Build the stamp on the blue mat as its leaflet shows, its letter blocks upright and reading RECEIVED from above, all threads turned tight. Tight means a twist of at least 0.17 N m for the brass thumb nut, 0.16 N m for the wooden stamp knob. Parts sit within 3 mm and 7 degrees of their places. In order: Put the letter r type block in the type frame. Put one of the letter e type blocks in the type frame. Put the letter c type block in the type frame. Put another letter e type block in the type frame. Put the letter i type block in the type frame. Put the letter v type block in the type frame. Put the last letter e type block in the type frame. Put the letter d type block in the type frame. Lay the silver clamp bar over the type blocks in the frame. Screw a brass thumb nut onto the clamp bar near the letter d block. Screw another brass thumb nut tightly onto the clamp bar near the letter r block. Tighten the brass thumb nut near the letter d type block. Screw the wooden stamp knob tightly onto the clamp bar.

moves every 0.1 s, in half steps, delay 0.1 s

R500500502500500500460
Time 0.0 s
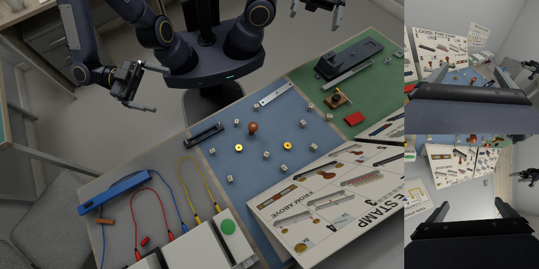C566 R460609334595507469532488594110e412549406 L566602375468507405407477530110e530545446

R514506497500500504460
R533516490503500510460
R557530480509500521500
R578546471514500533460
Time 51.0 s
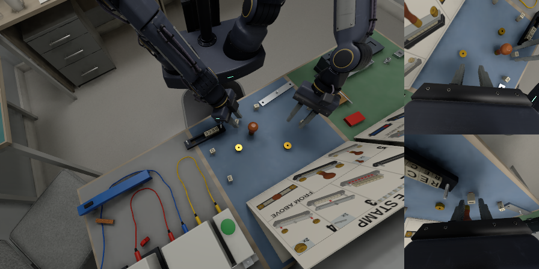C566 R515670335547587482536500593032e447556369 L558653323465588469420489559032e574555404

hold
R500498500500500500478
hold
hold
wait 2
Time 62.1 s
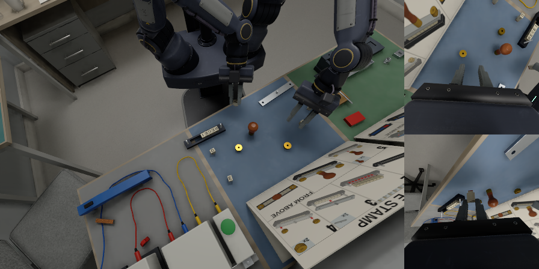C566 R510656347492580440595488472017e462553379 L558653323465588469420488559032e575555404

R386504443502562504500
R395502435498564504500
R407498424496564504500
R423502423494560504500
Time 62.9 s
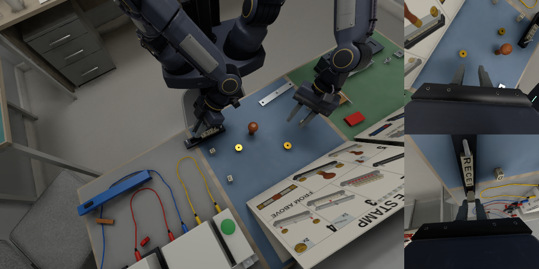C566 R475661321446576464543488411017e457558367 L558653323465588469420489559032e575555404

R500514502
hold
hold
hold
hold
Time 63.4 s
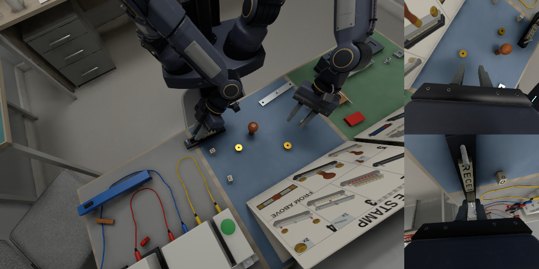C566 R475664321446576464542487410017e460561365 L558653323465588469420488559032e575555404

R500500502
R502500504500502498500
R502504504
R500506502
R500510502
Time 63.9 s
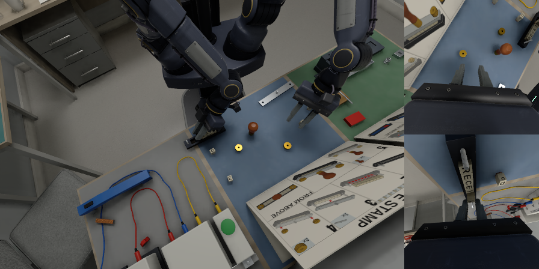C566 R475665321446576464542487410017e460561365 L558653323465588469420489559032e575555404

R498510502
R498508502
R498504504
R498500504
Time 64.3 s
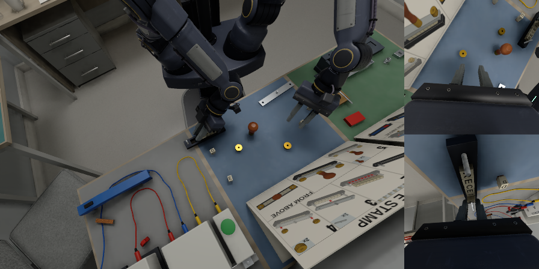C566 R475667321446576464542487410017e461562364 L558653323465588469420488559032e575555404

R496498504502500502500
R496500502506500504500
R498502500512500505500
R500502500516500507500
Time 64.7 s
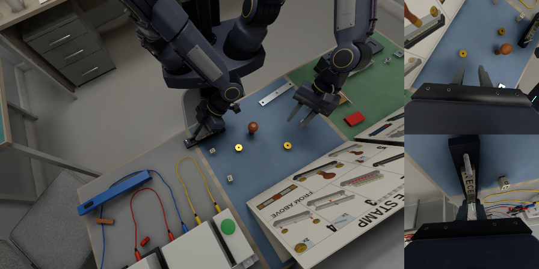C566 R475667322445576467542491410017e462562364 L558653323465588469420489559032e575555404

R500502500516500507500
R500504502512500505500
R500506502
R500506502500500502500
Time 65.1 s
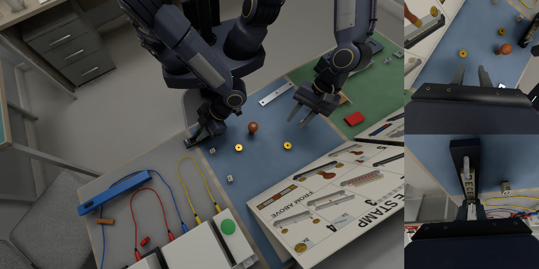C566 R476668321441577475542502409017e462565361 L558653323465588469420489559032e575555404

R502506502
hold
hold
R500500502500500498515
hold
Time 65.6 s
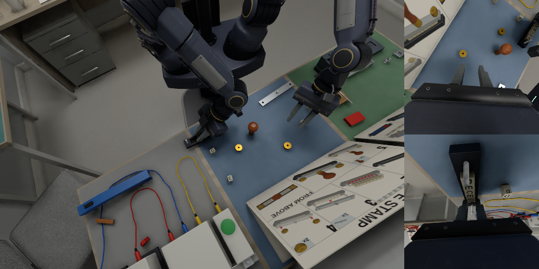C566 R476669322441576475542502409017e464566360 L558653323465588469420489559032e575555404

hold
hold
R498496500
R498476500
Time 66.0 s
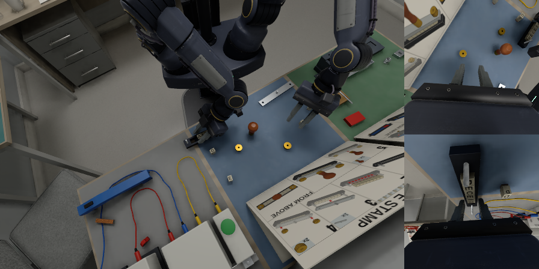C566 R476669322441577475542502409032e464566360 L558653323465588469420488559032e575555404

R502456496
R518450475503504488500
R537458449505508480500
R553474430501510484500
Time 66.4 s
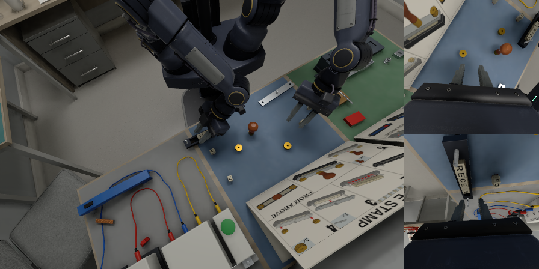C566 R479660317445580477540501408032e460563362 L558653323465588469420489559032e575555404

R569490421499510490500
R577496419501510490500
R577498419505510484500
R567502417508510473500
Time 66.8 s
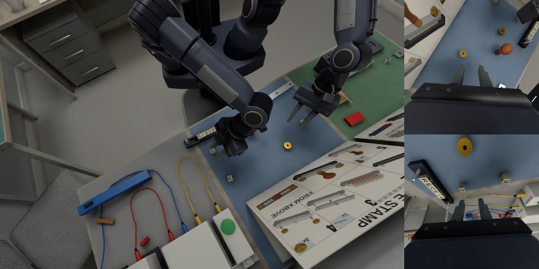C566 R494658300451586483533499406032e466571355 L559653323465588469420489559032e575555404

R551506418510510469500
R530510436508508473500
R517514457507506480500
R507510482501504488500
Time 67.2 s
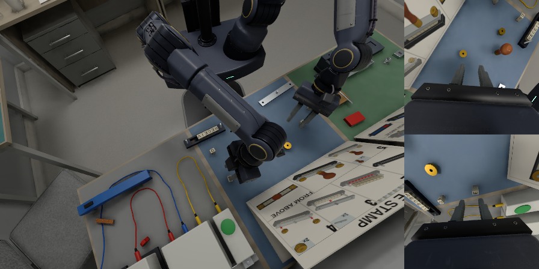C566 R504660285468594492526501403032e470586346 L558653323465588469420489559032e575555404

R502504496
hold
hold
R498498500
hold
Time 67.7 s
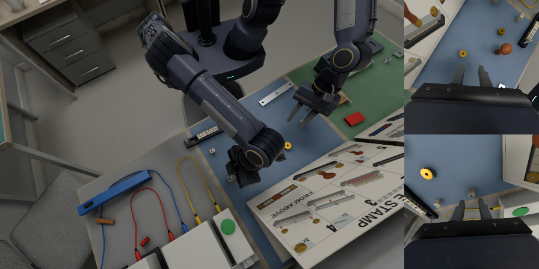C566 R505661283471595492525500403032e470588344 L558653323465588469420488559032e575555404

hold
R498518502
R498536502500498500500
R498542502502498500500
R498536500
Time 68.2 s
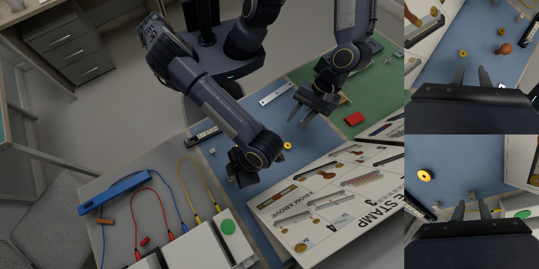C566 R505665283471595492525500403032e470590343 L558653323465588469420488559032e575555404

R498522502500500498500
R498506502
hold
hold
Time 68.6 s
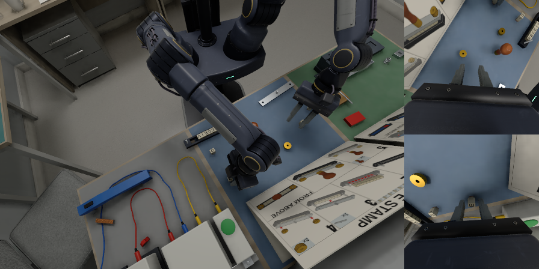C566 R505670283472596493526500403032e470592342 L558653323465588469420488559032e575555404

hold
R498498502500500500478
hold
hold
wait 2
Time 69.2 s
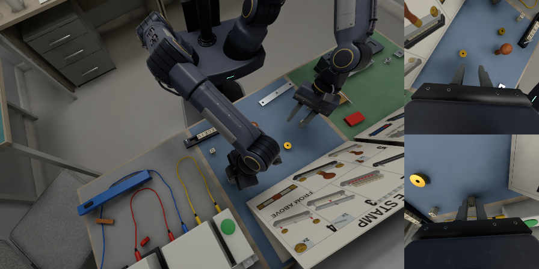C566 R505670283472596493526500403017e470592342 L558653323465588469420488559032e575555404

hold
R498486502500498500500
R498462502
R496442502502482500500
R490432505504458500500
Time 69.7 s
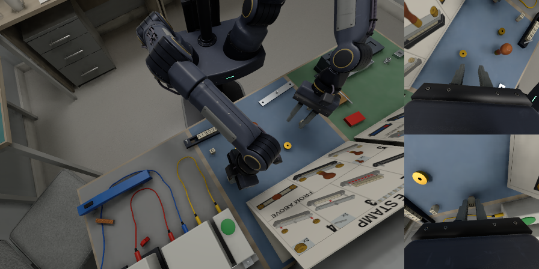C566 R505667283472596493526500404017e469590343 L558653323465588469420488559032e575555404

R480436505502440502500
R472444508496434504500
R467458510492434507500
R463466511493434511500
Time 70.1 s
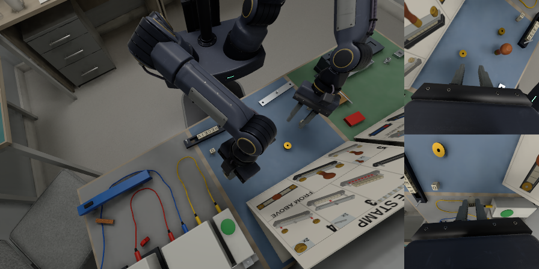C566 R501653284475595482562502421017e461579347 L558653323465588469420488559032e575555404

R463472513493436513500
R465476514495436514500
R465478516501434514500
R467482516505436512500
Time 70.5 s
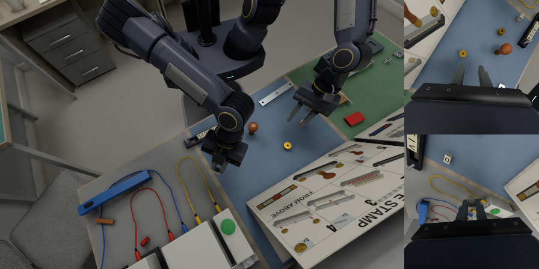C566 R494647286479592466592506461017e448568354 L558653323465588469420488559032e575555404

R467486520509434509500
R472488524511434509500
R474492528513434507500
R474496534512434505500
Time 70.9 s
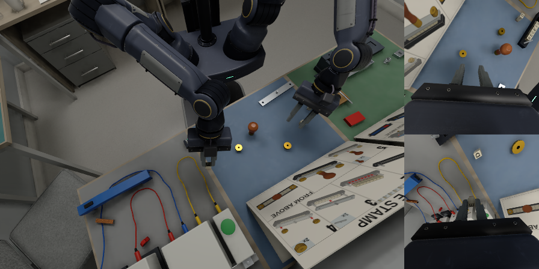C566 R487644290490592463598515509017e435564359 L558653323465588469420488559032e575555404

R474500538510434501500
R477502542508432501500
R477506544506434502500
R479508547506432502500
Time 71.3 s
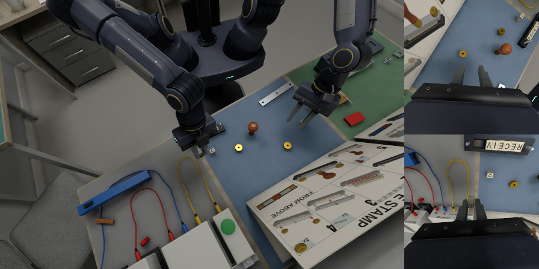C566 R482644298505595469581515557017e422562364 L558653323465588469420488559032e575555404

R479512547506430500500
R479514547506432500500
R481518547506432500500
R483520545506432500500
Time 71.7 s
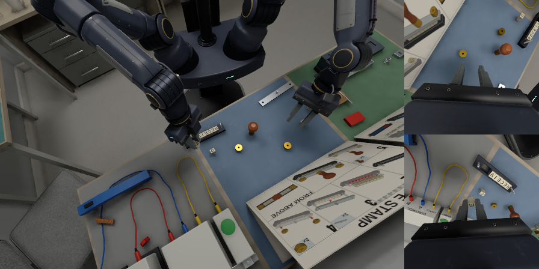C566 R477647308518596478543512590017e411563369 L558653323465588469420488559032e575555404

R483524541506434498500
R485530539504432496500
R490538531500434494500
R492548525495434492500
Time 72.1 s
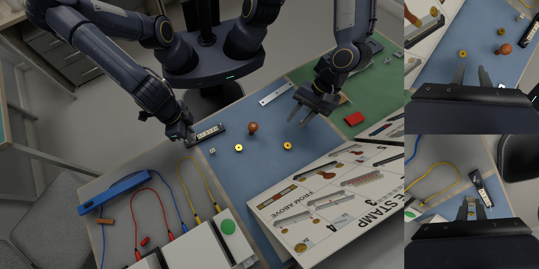C566 R474652317527596493494509599017e402568369 L558653323465588469420489559032e575555404

R495550516494450494500
R499546508496474496500
R500534504498490498500
hold
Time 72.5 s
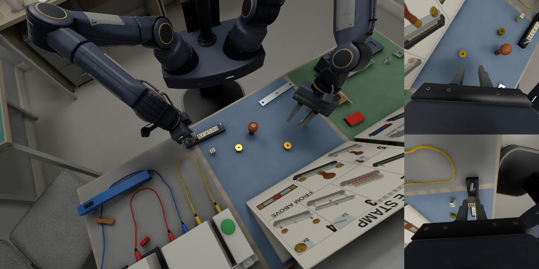C566 R473663320532595501460513591017e396577364 L558653323465588469420489559032e575555404

hold
R500498502
hold
R500498502498500500500
hold
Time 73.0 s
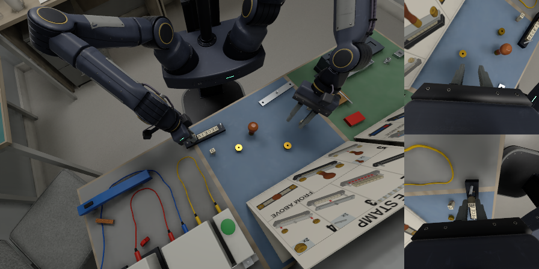C566 R473665320532595501459513590017e396578363 L558653323465588469420489559032e575555404

hold
hold
R500500502
R502502504500502500500
R502504504
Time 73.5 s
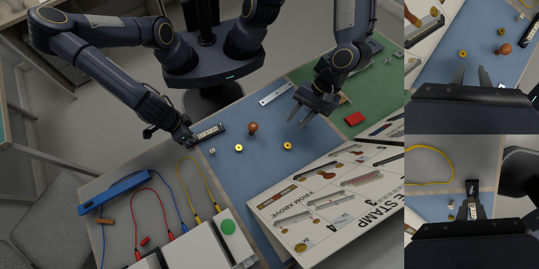C566 R473665321532595500459514590017e396578363 L558653323465588469420489559032e575555404

R502506504
R500510502
R500510502
R500508502
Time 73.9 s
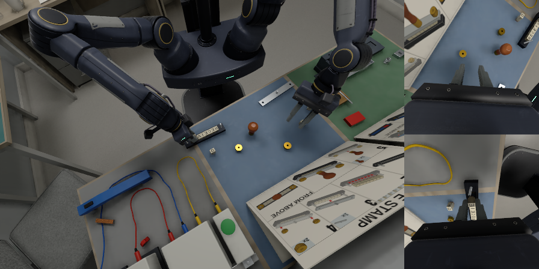C566 R473667321532595500460514590017e396578362 L558653323465588469420489559032e575555404

R498502504
R498500504502500500500e506494500
R498498504504500502500e508496497
R500500502506500504500e507504489
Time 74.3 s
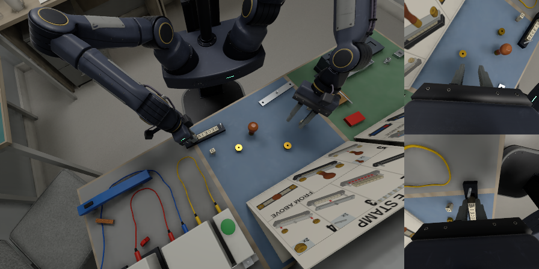C566 R473668321532595501460513591017e397578362 L558653323465588469420489559032e575555404

R500502502512500505500e509512481
R500502502516500507500
R500502500517500509500
R500502500513500507500
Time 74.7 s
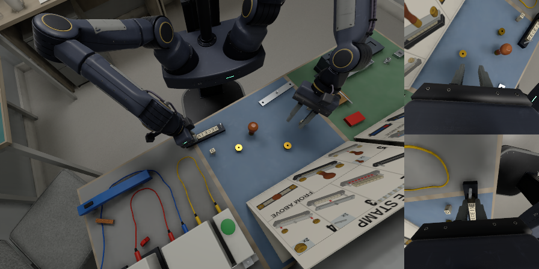C566 R473668321528595510459502591017e399580359 L558653323465588469420489559032e575555404

R502504502
R502506502
R504506504
R504504502
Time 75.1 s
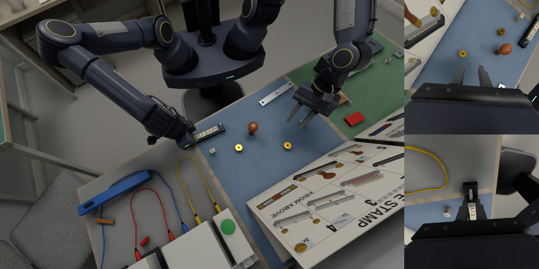C566 R473669321526596514459498591017e401582356 L558653323465588469420489559032e575555404

hold
hold
R500500502500500500515
hold
hold
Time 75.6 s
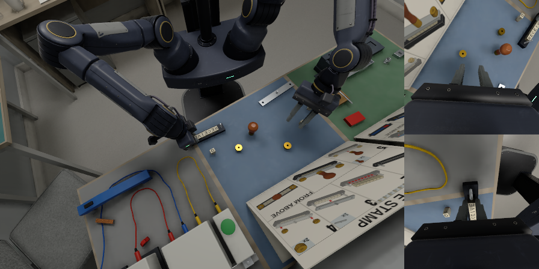C566 R474670321526596514459497591017e401582356 L558653323465588469420489559032e575555404

hold
hold
hold
R500494500
R500476500
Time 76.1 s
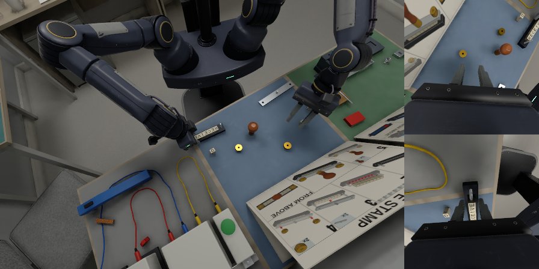C566 R474670321526596514459497591032e401582356 L558653323465588469420489559032e575555404

R500456502498504500500
R504448500492518501500
R510454495486534501500
R519464491478546499500
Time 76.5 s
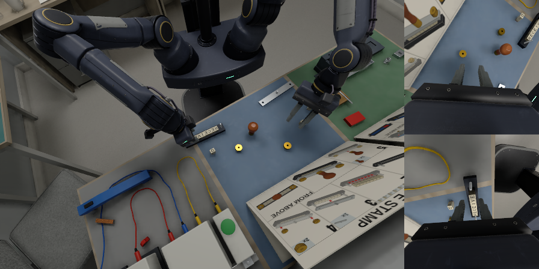C566 R475661320527596508468501595032e401577360 L558653323465588469420489559032e575555404

R525476488474554498500
R529480486474556494500
R531480484473556492500
R527482480475556488500
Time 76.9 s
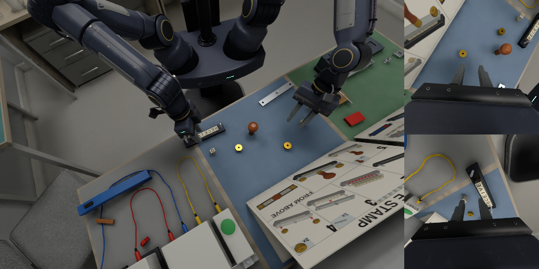C566 R480656317526594479507519598032e407565369 L558653323465588469420489559032e575555404

R525482478477556482500
R520484477478554477500
R518488477480550477500e553472516
R517494479488548473500e549480509
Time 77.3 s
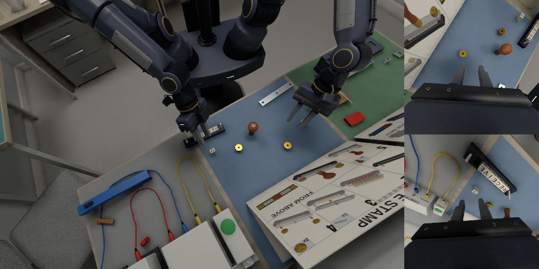C566 R485653312525585454548531582032e417557374 L558653323465588469420489559032e575555404

R517500481498548466500
R513512485505548462500
R511522489511544461500
R508528495512536467500
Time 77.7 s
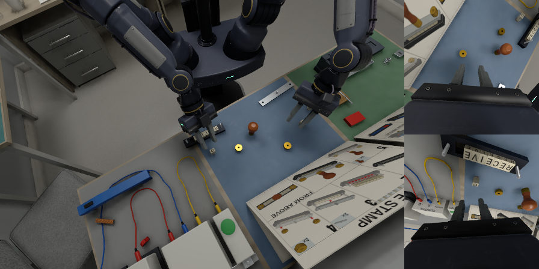C566 R489655308527578444579515559032e425555374 L558653323465588469420489559032e575555404

R502530498506526476500
R500520500501516486500
R500506502
hold
